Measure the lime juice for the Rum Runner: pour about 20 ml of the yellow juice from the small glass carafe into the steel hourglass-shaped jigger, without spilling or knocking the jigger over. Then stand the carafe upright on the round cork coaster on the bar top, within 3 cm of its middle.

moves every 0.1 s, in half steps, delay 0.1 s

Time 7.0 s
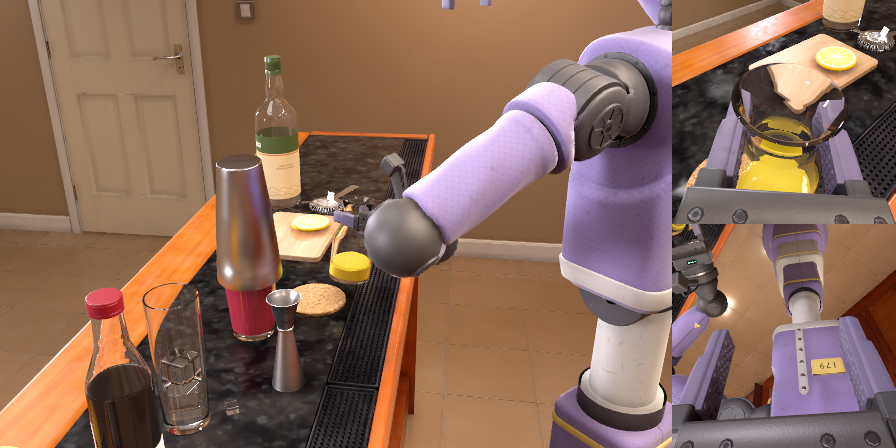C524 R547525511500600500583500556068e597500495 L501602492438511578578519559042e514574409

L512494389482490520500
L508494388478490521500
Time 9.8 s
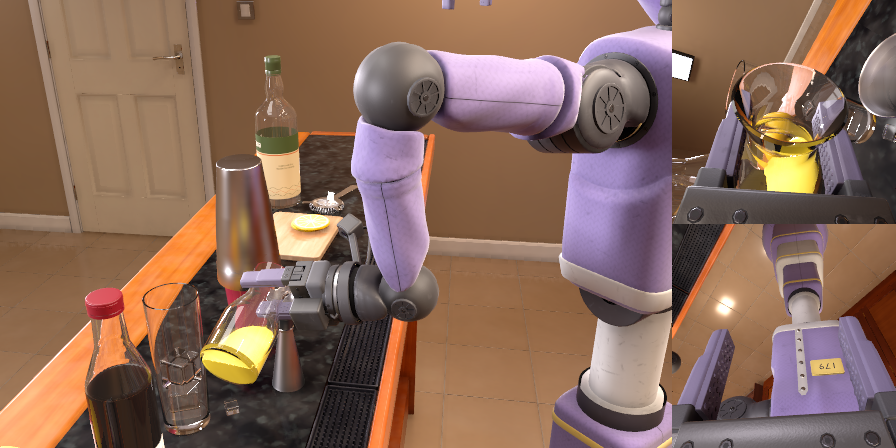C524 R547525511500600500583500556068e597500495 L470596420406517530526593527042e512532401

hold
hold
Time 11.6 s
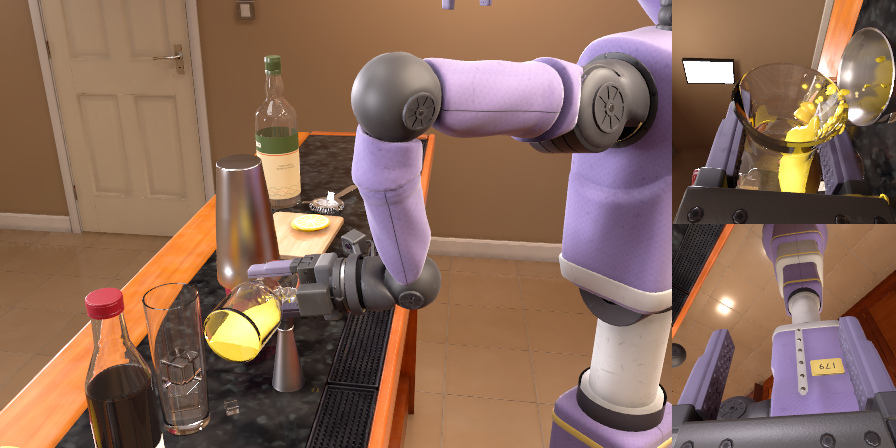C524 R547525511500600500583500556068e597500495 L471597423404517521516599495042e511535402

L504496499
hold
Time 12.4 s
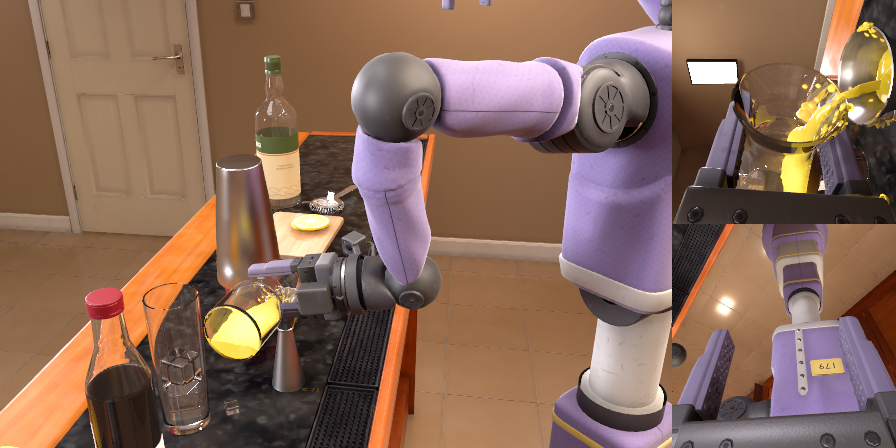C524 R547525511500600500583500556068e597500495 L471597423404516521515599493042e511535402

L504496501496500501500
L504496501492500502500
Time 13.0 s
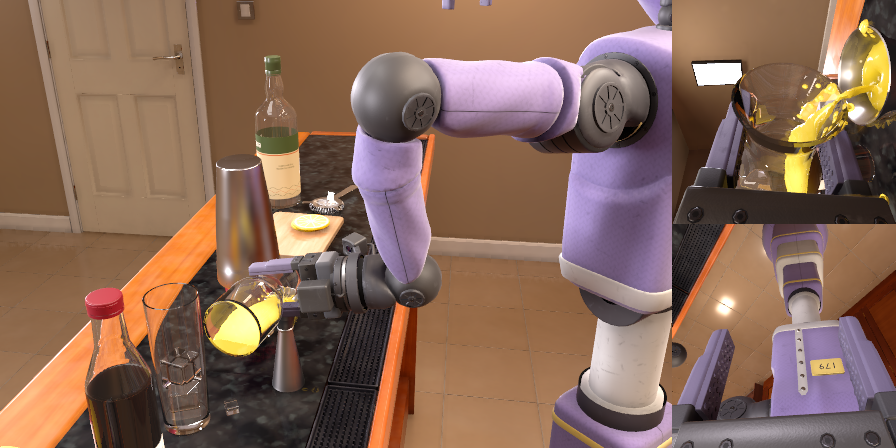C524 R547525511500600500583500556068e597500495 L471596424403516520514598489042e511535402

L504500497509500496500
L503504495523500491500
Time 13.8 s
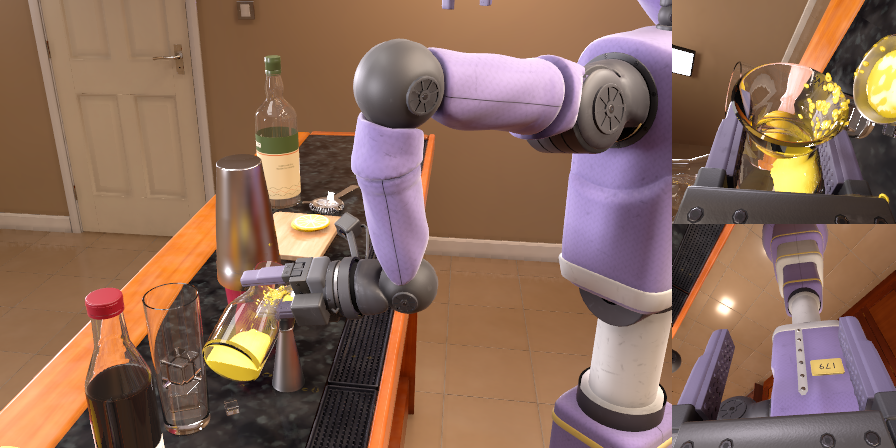C524 R547525511500600500583500556068e597500495 L470596421406520527527593524042e512532402

hold
L504496499500500500500
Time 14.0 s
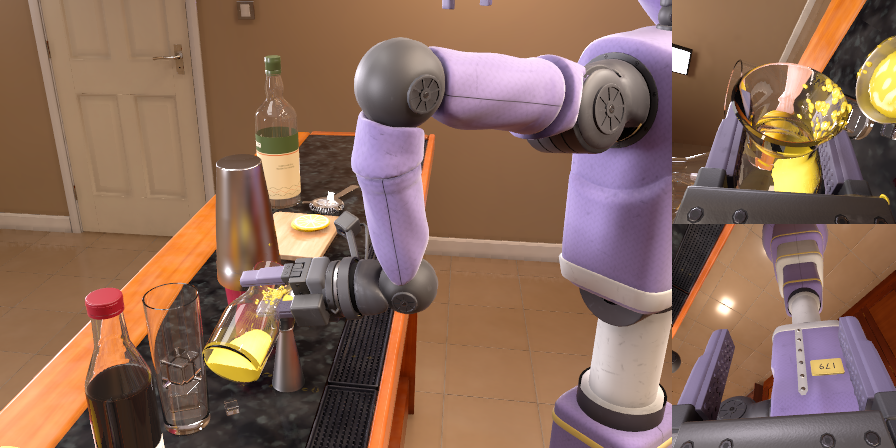C524 R547525511500600500583500556068e597500495 L470596421406520527527593525042e512531402

hold
hold
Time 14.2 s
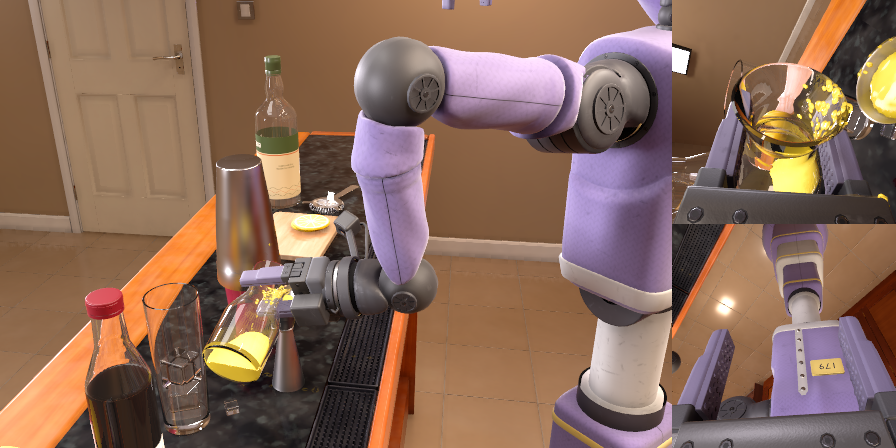C524 R547525511500600500583500556068e597500495 L470596420406520527527593526042e512531402

hold
hold
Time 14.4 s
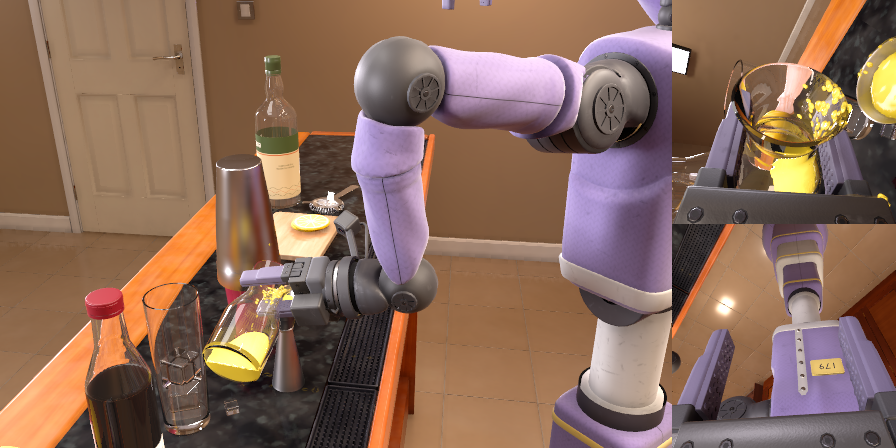C524 R547525511500600500583500556068e597500495 L470596420406520527527593526042e512531402

hold
hold
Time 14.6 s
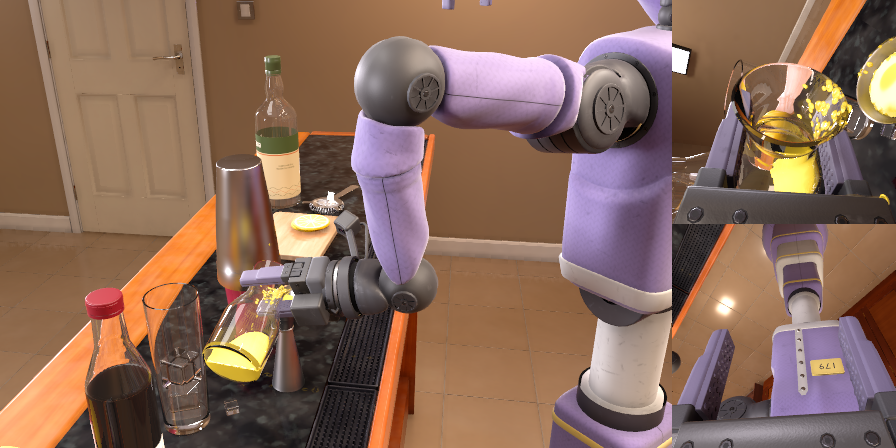C524 R547525511500600500583500556068e597500495 L470596420406520527527593526042e512531402

L535498499508504498500
L567498499519510494500
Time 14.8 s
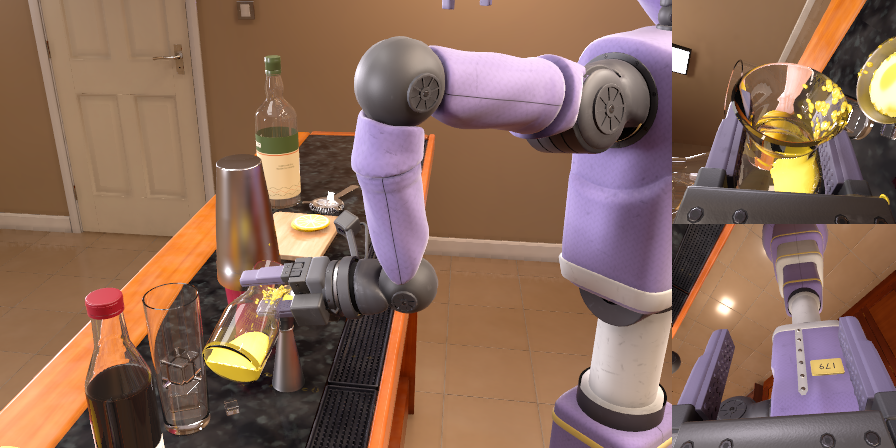C524 R547525511500600500583500556068e597500495 L471596421406520528527592526042e512531402

L587500509532514487500
L595502524542518483500
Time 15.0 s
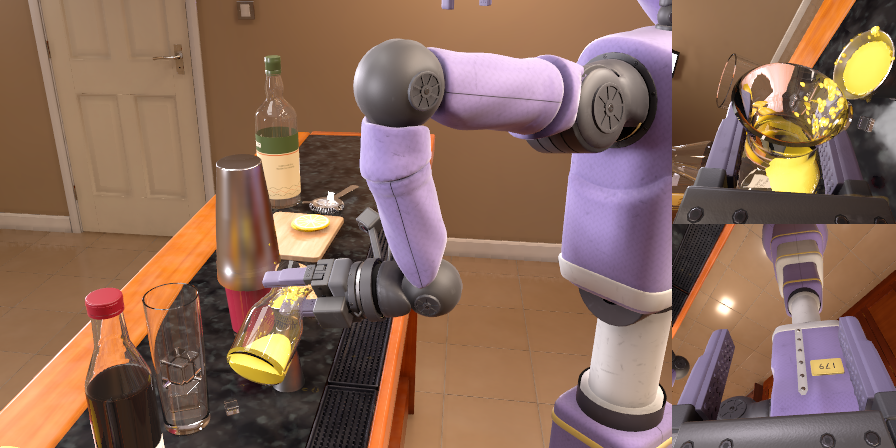C524 R547525511500600500583500556068e597500495 L479596420408521534532589534042e512532402

L582504543547518480500
L565506560548518476500
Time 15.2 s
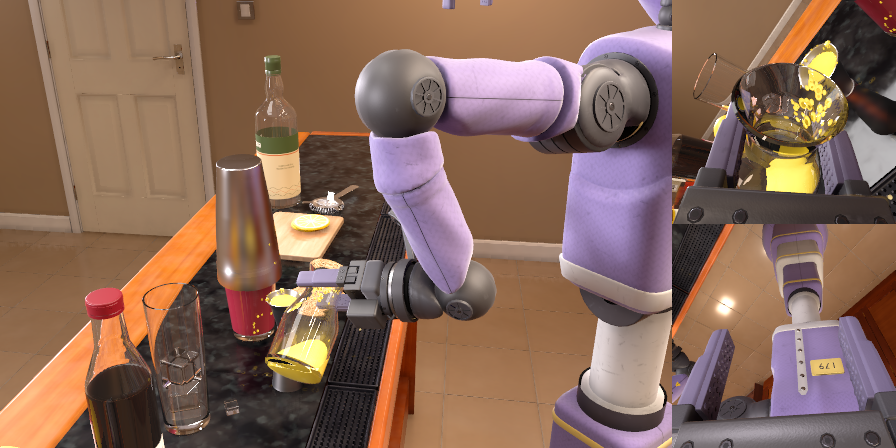C524 R547525511500600500583500556068e597500495 L489597424412521543541579545042e512534401

L546508576550518474500
L528508588549518472500
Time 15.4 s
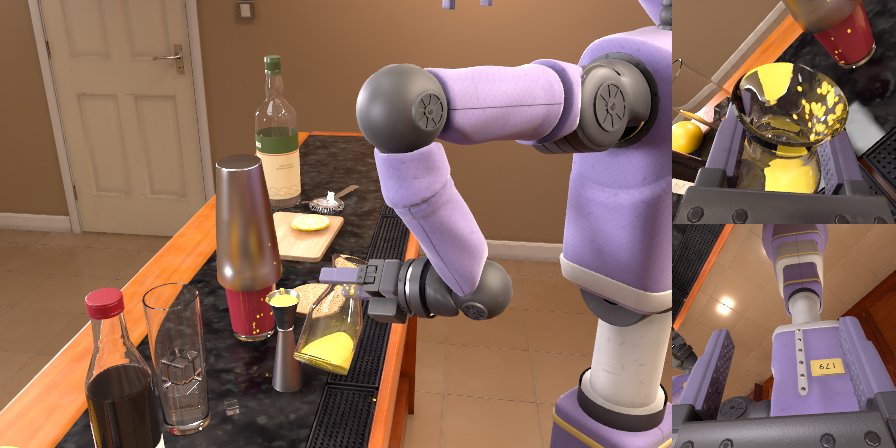C524 R547525511500600500583500556068e597500495 L495598431417521552552565556042e512537400

L514506599547518472500
L503508607543516471500
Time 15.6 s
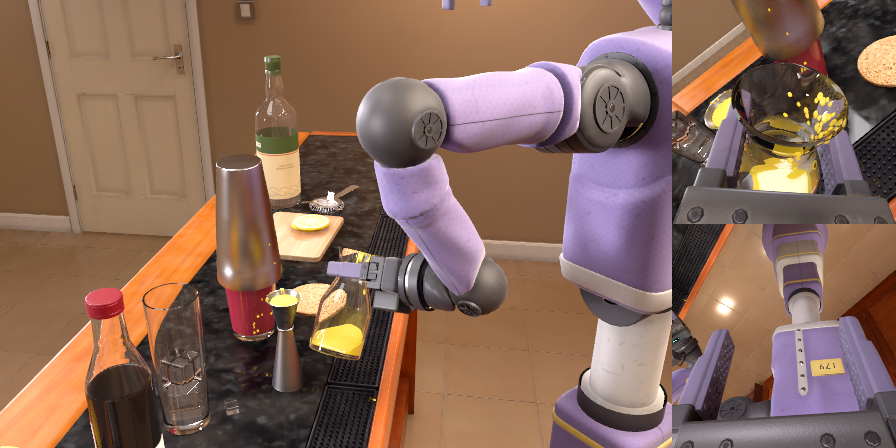C524 R547525511500600500583500556068e597500495 L497599441423519561562547563042e512540399

L492508610539514472500
L481508610534514475500
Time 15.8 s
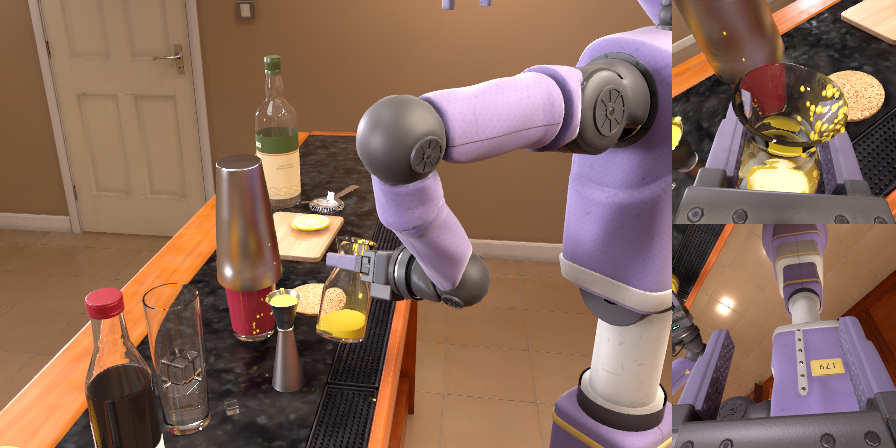C524 R547525511500600500583500556068e597500495 L497600453429517568570529565042e512544398

L472508606526514478500
L466510603521512482500
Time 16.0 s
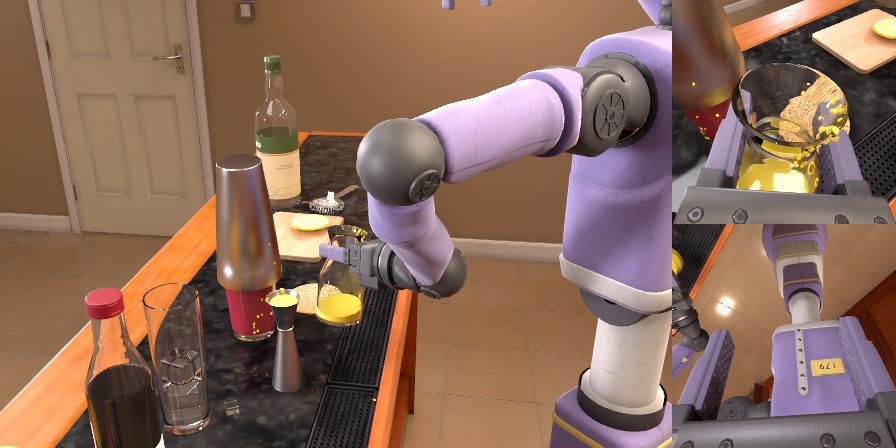C524 R547525511500600500583500556068e597500495 L494602466434515574575515564042e512549399

L463512591516510487500
L466512576511510492500
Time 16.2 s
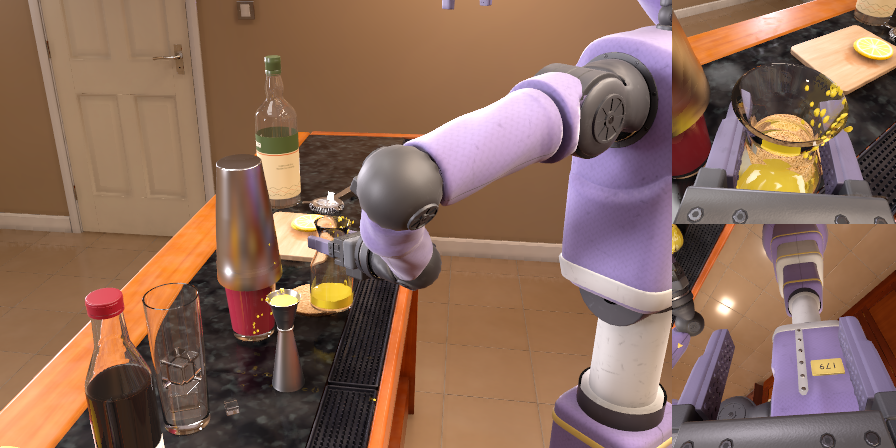C524 R547525511500600500583500556068e597500495 L490603477438513577578505562042e512556400

L474514554
L482514534502504498500
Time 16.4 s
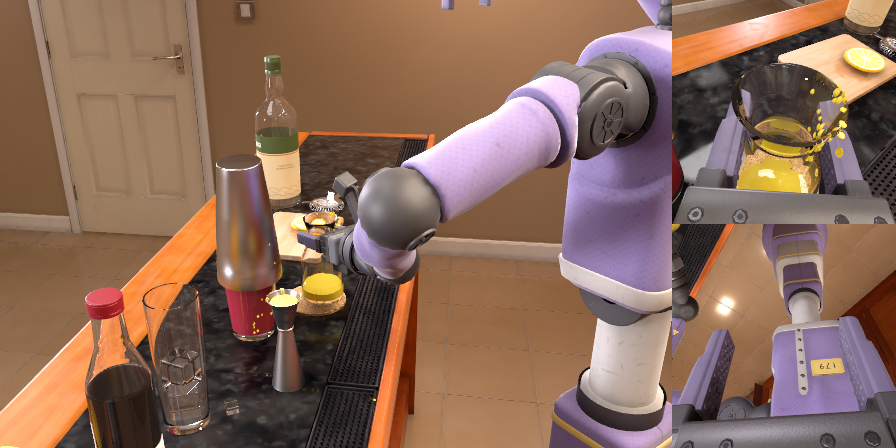C524 R547525511500600500583500556068e597500495 L486605485441512580580501559042e513563403

L491514518
L498514509
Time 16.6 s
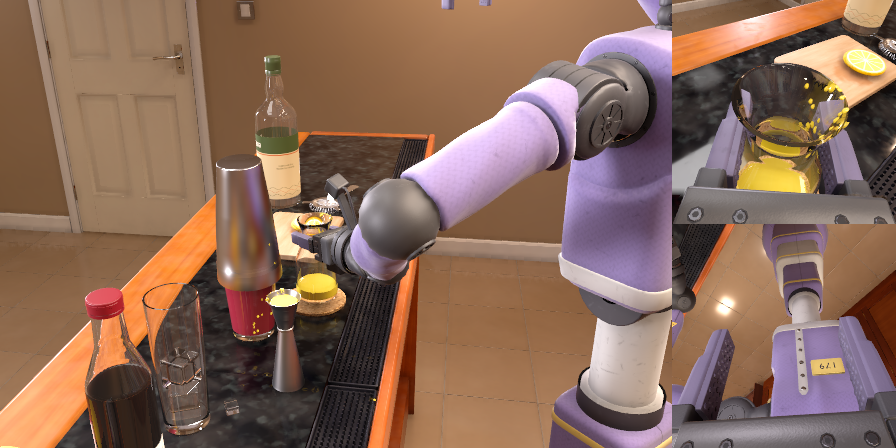C524 R547525511500600500583500556068e597500495 L484607488442512580581501558042e513567405

L500510502
L502506500
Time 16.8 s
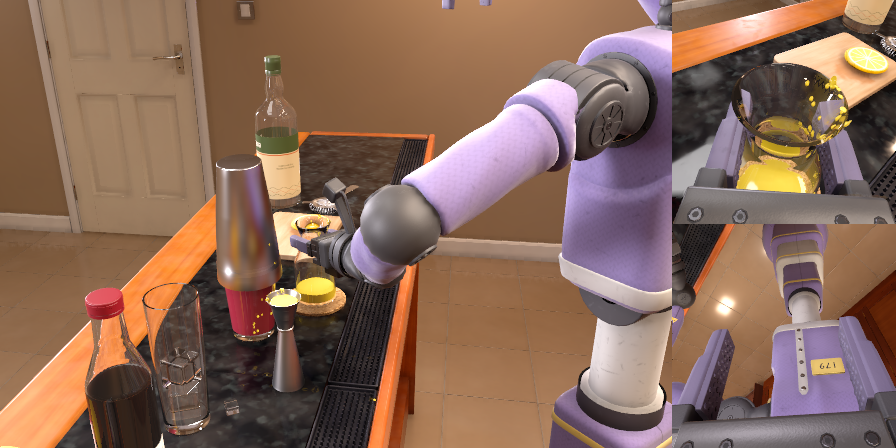C524 R547525511500600500583500556068e597500495 L484609489442512581581500558042e513569406

L504502499
hold
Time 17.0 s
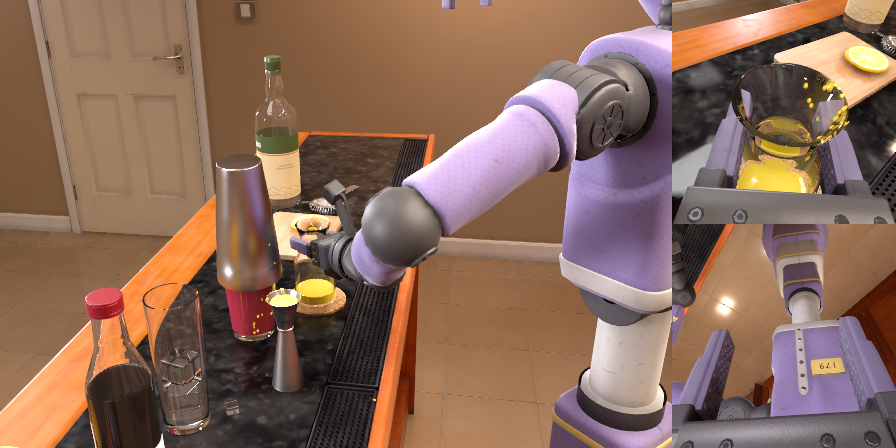C524 R547525510500600500583500556068e597500495 L484609489442512581581500558042e513569406

hold
L502502502500502498526
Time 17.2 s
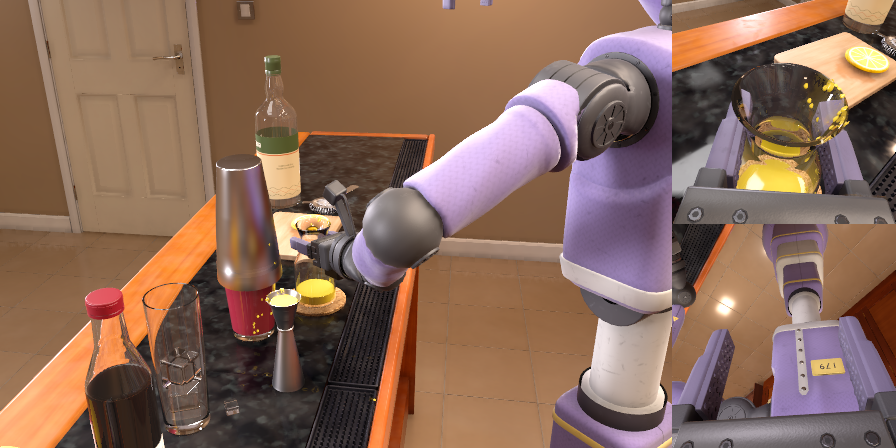C524 R547525510500600500583500556068e597500495 L484609489442512580581501559042e514569406

hold
hold
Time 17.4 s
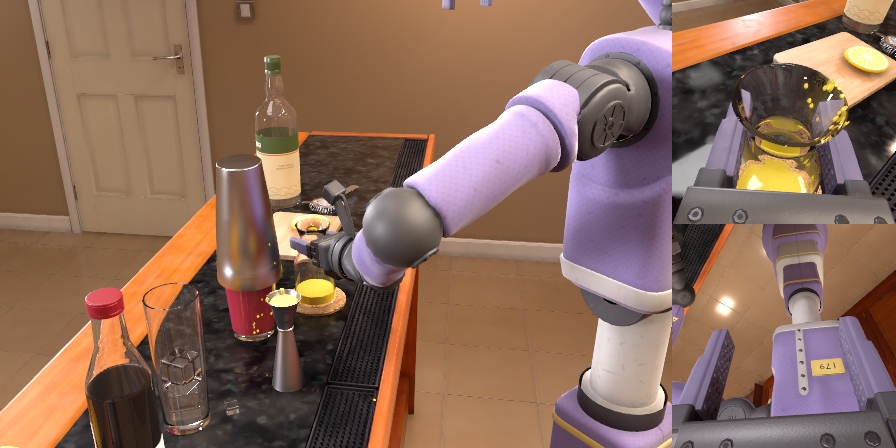C524 R547525510500600500583500556068e596500495 L483609489442512581581500558042e513569406

hold
hold
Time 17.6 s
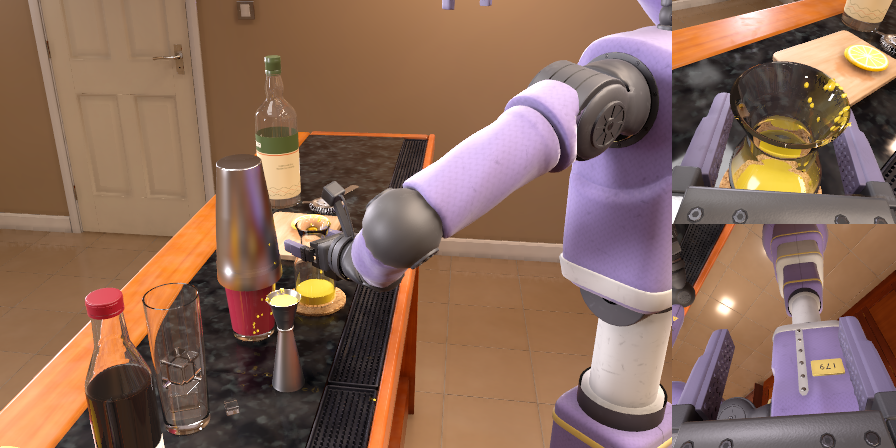C524 R547525511500600500583500556068e596500495 L483610489443512581582500558068e514570406

hold
hold
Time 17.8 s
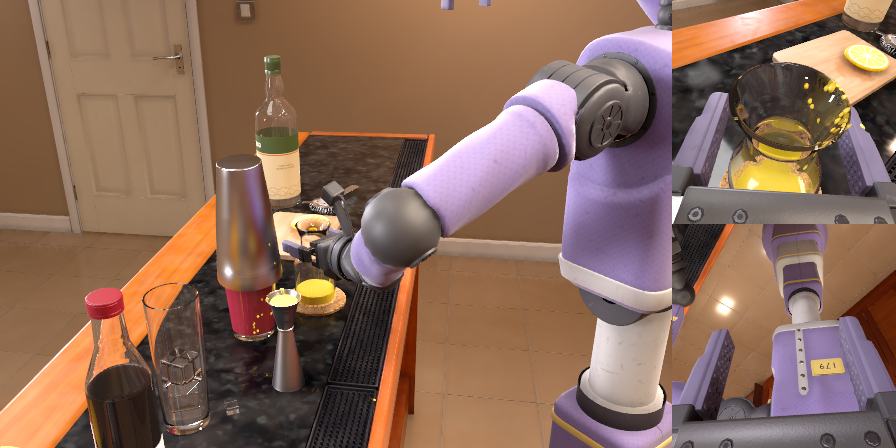C524 R547525511500600500583500556068e597500495 L483610489443512581582500558068e514570406

hold
hold
